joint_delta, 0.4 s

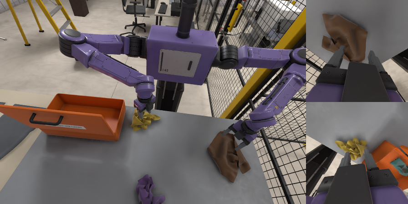R joints 120 49 61 136 -55 -86 56, 342 -136 1040, 0 0 -100, 76 -65 0, 44. L joints 160 76 5 126 -64 -74 11, 397 324 987, 5 -14 -99, -72 -69 6, 76. Torso joints 837. Base. Camera 748 -62 1657, -62 -5 -78, -14 99 4

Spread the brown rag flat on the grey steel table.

R500500500500501500500500 L572455436509521495670504 B500500500
